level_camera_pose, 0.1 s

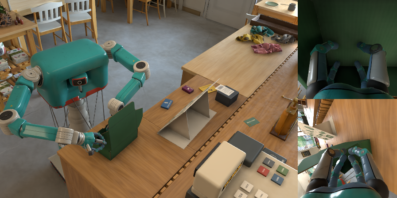R -174 1004 880, 68 62 39, -73 55 40, 11, tips 0 -13 123, 13 0 123, 0 12 123, -12 0 123. L -128 1158 1098, 0 100 0, 14 0 -99, 63, tips 0 39 123, 37 0 123, 0 -37 123, -37 0 123. Base. Camera 1973, 3 63 78, 100 -5 0
R456751470568562539427555540011t500500500i500500500m500500500r500500500 L468790525500600500514500401063t500500500i500500500m500500500r500500500 B500500500

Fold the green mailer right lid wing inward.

R454753476570562535429555544012m500500501r499500500 L468792525500600500514500401065t500501501i505500502m500498501r494500502
